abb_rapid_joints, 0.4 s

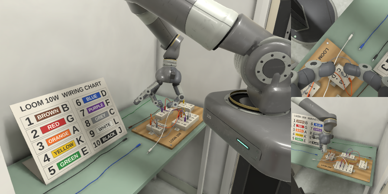R joints 30 58 -69 122 -88 -89 85, 150 -375 180, 18 25 -95, 95 -29 10, 13, tips 0 -20 158, 30 125 157, 0 17 160, -30 124 157. Torso joints 849. Base. Camera 464 377 562, -27 -88 -38, -96 29 1
MoveAbsJ [29.5,58.3,-68.6,122.1,-88.1,-88.7,84.6], vmax, fine, tool0;
g_MoveTo 13.4;
Set_thumb [0.0,-19.6,157.8];
Set_index [30.3,124.8,156.6];
Set_middle [0.0,17.1,160.0];
Set_ring [-30.3,124.4,157.1];
Set_torso [848.8];
Set_base [0.0,0.0,0.0];

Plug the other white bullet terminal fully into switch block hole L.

MoveAbsJ [38.5,60.1,-56.1,119.1,-82.8,-92.6,96.6], vmax, fine, tool0;
Set_thumb [0.0,-19.8,157.7];
Set_index [30.3,124.0,157.1];
Set_middle [0.0,18.0,160.4];
Set_ring [-30.3,124.3,157.5];
Set_base [0.1,0.0,0.0];
